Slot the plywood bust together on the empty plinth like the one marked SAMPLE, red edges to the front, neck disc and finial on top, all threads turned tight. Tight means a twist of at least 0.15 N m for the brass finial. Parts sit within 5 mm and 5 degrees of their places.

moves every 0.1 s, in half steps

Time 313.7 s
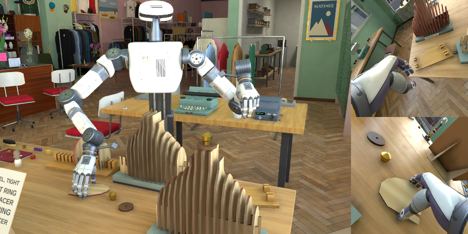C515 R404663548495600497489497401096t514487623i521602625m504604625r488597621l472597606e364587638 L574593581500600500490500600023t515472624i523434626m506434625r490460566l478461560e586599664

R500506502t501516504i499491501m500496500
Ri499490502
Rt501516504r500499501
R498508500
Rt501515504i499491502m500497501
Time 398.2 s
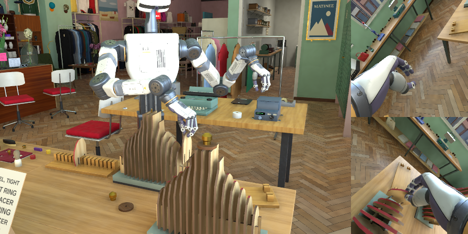C515 R508604549499600503595502468002t515541624i522559625m504557624r490540566l479539559e417562597 L612580662500600500436500577023t515472624i523434626m506434625r490460566l478461560e571587734

R499504502
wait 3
R500500500
hold
hold
R497500501
R494502504500498500500
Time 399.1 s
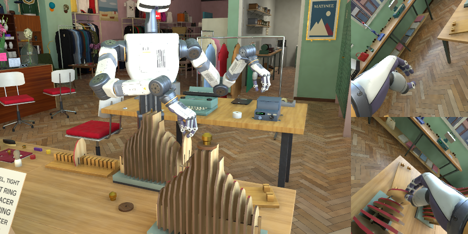C515 R508604549499600503595502468002t515541624i522559625m504557624r490540566l479539559e416563597 L612580662500600500436500577023t515472624i523434626m506434625r490460566l478461560e571587734

R491504504
R489506504
R492508503
R496510500
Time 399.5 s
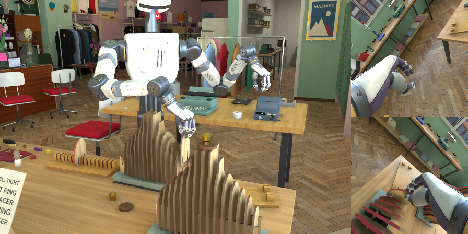C515 R506605550499600503595502468002t515541624i522559625m504557624r490540566l479539559e414564598 L612580662500600500436500577023t515472624i523434626m506434625r490460566l478461560e571587734

R500512500
R500512500
R502512501
R500512500
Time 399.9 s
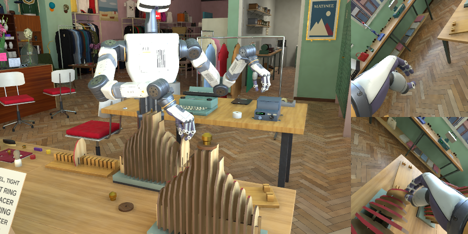C515 R506608550499600503595502469002t515541624i522559625m504557624r490540566l479539559e415565598 L612580662500600500436500577023t515472624i523434626m506434625r490460566l478461560e571587734

R500512500
R501512498
R503512499
R503512499
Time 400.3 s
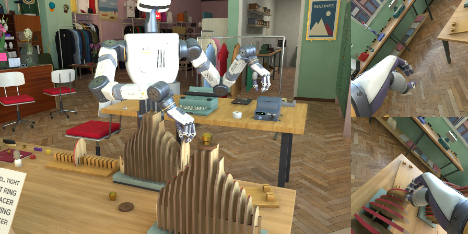C515 R506610550499600503595502469002t515541624i522559625m504557624r490540566l479539559e415566599 L612580662500600500436500577023t515472624i523434626m506434625r490460566l478461560e571587734

R502512501
R503512499
R503512499
R501512498
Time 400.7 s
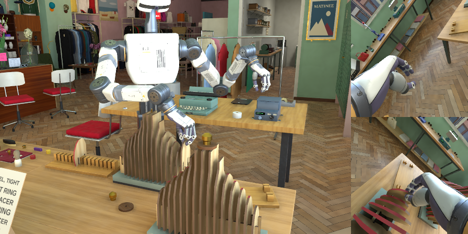C515 R507613549499600503595502469002t515541624i522559625m504557624r490540566l479539559e416567599 L612580662500600500436500577023t515472624i523434626m506434625r490460566l478461560e571587734

R500512500
R500512500
R502512501
R502512501
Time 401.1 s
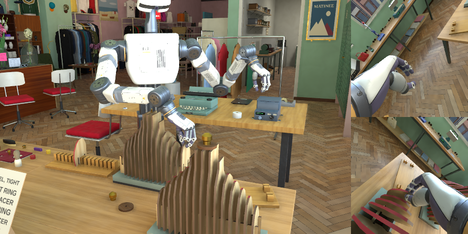C515 R507615549499600503595502469002t515541624i522559625m504557624r490540566l479539559e416568600 L612580662500600500436500577023t515472624i523434626m506434625r490460566l478461560e571587734

R500512500
R500512500e499498497
R500512500
R501510498
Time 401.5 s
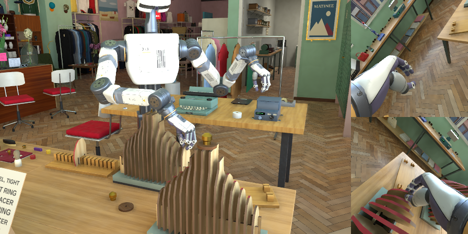C515 R507618549499600503595502469002t515541624i522559625m504557624r490540566l479539559e416568600 L612580662500600500436500577023t515472624i523434626m506434625r490460566l478461560e571587734

R500508500
hold
hold
hold
R500500500501500503500
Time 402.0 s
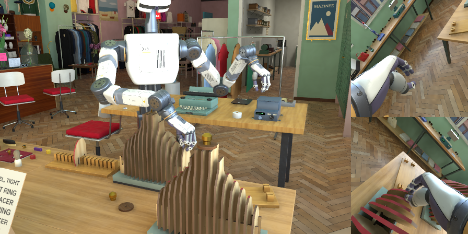C515 R507619549499600503595502469002t515541624i522559625m504557624r490540566l479539559e417568600 L612580662500600500436500577023t515472624i523434626m506434625r490460566l478461560e571587734

R501502498502500510500
R504504497505500516500
R505508498508500524500
R505510498510500530500
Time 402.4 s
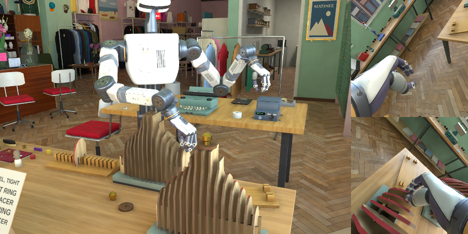C515 R507620549489599506594512469002t515541624i522559625m504557624r490540566l479539559e422565599 L612580662500600500436500577023t515472624i523434626m506434625r490460566l478461560e571587734

R505510498509500531500
R505508498508500529500
R504510500507500521500
R500510500504500513500e537480503
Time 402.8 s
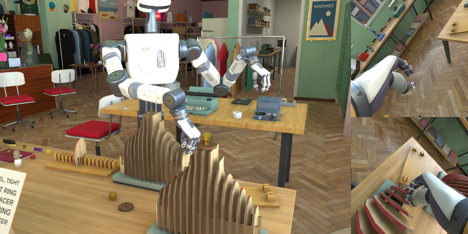C515 R508622549471595512590532470003t515540624i522559625m504557624r490540566l479539559e436559599 L612580662500600500436500577023t515472624i523434626m506434625r490460566l478461560e571587734

R497512501e518490500
R498512499m500497499e506494501
R500514500
R500512500
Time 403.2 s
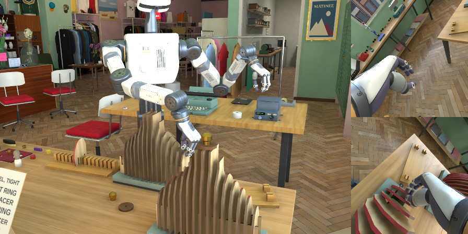C515 R507624549468594513589534470003t515540624i522559625m504557624r490540566l479539559e439558600 L612579662500600500436500577023t515472624i523434626m506434625r490460566l478461560e571587734

R500512500
R500512500
R500514500
R500512500e504498500
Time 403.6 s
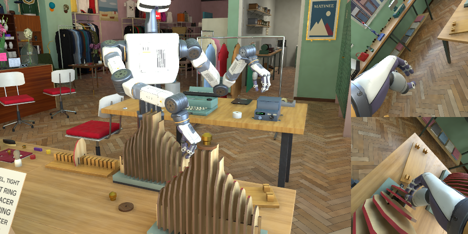C515 R507627549468594513589534470003t515540624i522559625m504557624r490540566l479539559e440559600 L612580662500600500436500577023t515472624i523434626m506434625r490460566l478461560e571587734

Re498494499
R498502499
hold
hold
R500500500t500505498i500498499m500498499
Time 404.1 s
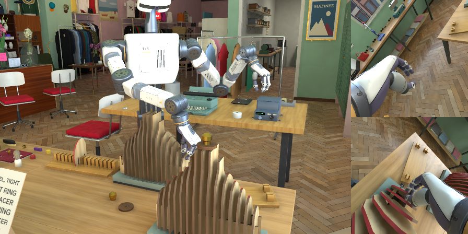C515 R507628549468594513589534470003t515540624i522559625m504557624r490540566l479539559e440558600 L612580662500600500436500577023t515472624i523434626m506434625r490460566l478461560e571587734

R503498499t500501500i500499500m500499500
R503488499t500498500i500502500m500502500e500488496
R503476499t500498500m500503500e494480490
R503460499i500502500m500502500e487476487
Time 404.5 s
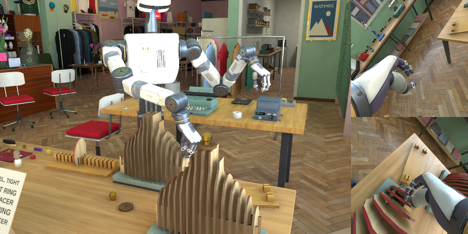C515 R508625549468594513589534470007t515537624i522560625m504559624r490540566l479539559e439556599 L612580662500600500436500577023t515472624i523434626m506434625r490460566l478461560e571587734

R500448500i500499500m500499500e483472485
R496434500500502500500t500497500e474466480
R489424499500506500500i501499500m501500501
R477416497501514498500
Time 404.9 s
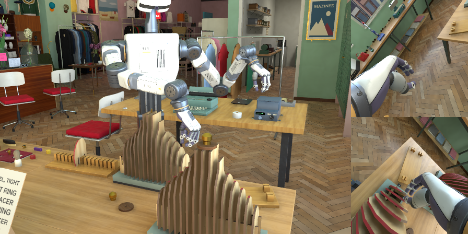C515 R507611549469594513588534468009t515535624i522559625m505558624r490540566l479539559e434550596 L612580662500600500436500577023t515472624i523434626m506434625r490460566l478461560e571587734

R461410494499522497500t500498500i502501500m502502501
R444410492499532497500
R432410493499538497500e411458482
R426412492499540497500e412458487
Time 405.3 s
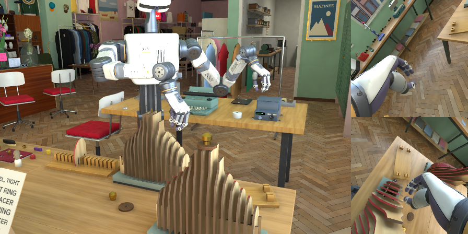C515 R495593548475595518580531448012t515533624i524560625m506560625r490540566l479539559e419543591 L612580662500600500436500577023t515472624i523434626m506434625r490460566l478461560e571587734

R424412491497542496500e414458493
R425416494497542496500e420460498
R424420495497544496500
R423426497499544497500
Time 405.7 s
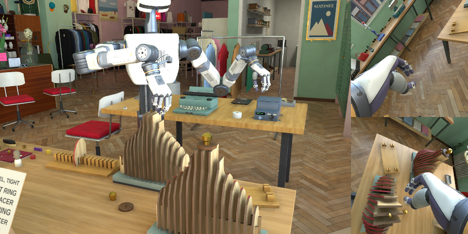C515 R480576547484596522561528426012t515533624i524560625m506560625r490540566l479539559e401534591 L612580662500600500436500577023t515472624i523434626m506434625r490460566l478461560e571587734

R420432500496546498500
R415446504496548498500
R411458507496552498500
R411474513496554498500e426478523
